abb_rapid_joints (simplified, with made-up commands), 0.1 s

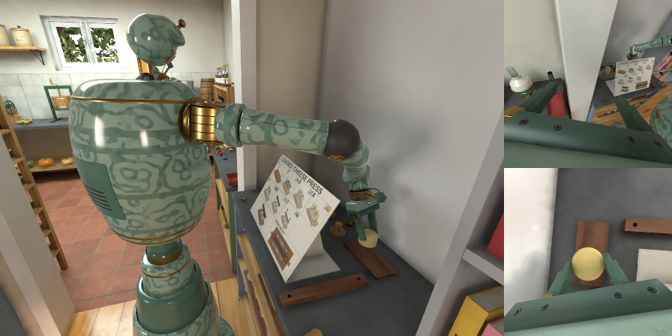R joints 86 73 -118 77 97 -81 -28, 360 -624 88, -18 -36 -91, -91 42 1, 54. L joints 56 70 -18 103 -84 87 -65, 464 301 501, 40 -80 -45, -91 -40 -10, 110. Torso joints 396. Base. Camera -392 -657 593, 77 51 -38, 55 -83 -1
T_ROB_R: MoveAbsJ [85.9,72.9,-118.0,77.5,96.7,-80.6,-28.3], v10, fine, tool0;
T_ROB_R: g_MoveTo 54.0;
T_ROB_L: MoveAbsJ [55.7,70.4,-18.3,103.2,-83.7,87.1,-65.1], v10, fine, tool0;
T_ROB_L: g_MoveTo 110.0;
Set_torso [396.2];
Set_base [0.0,0.0,0.0];

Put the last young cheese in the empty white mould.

T_ROB_R: MoveAbsJ [88.6,73.7,-116.8,83.0,95.3,-84.7,-28.8], v300, fine, tool0;
T_ROB_R: g_MoveTo 51.5;
T_ROB_L: MoveAbsJ [55.7,70.5,-18.3,103.3,-83.7,87.1,-65.1], v10, fine, tool0;
